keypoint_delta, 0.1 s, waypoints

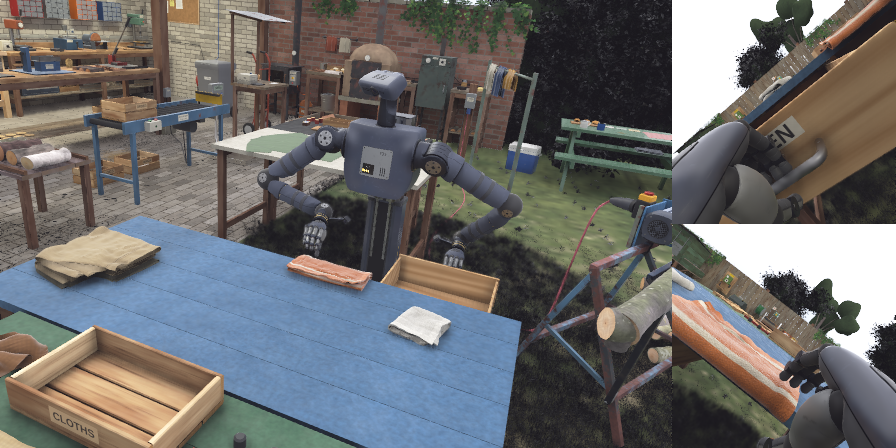R -8 801 1683, -11 75 -66, -12 -67 -74, 65, tips 15 7 125, 21 87 126, 4 87 125, -12 87 122, -27 87 110. L 524 917 1776, -23 80 -55, 33 60 73, 22, tips 15 -26 123, 18 -63 125, 5 -62 125, -12 -62 121, -29 -66 109. Base. Camera 1621, 3 38 93, 100 -9 0

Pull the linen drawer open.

R500500500500502503499496496t500500500i500501499m500500500l500501499 L500500500504508510496492490t500502501i503493501m498485501r500492500l501493500 B500500500
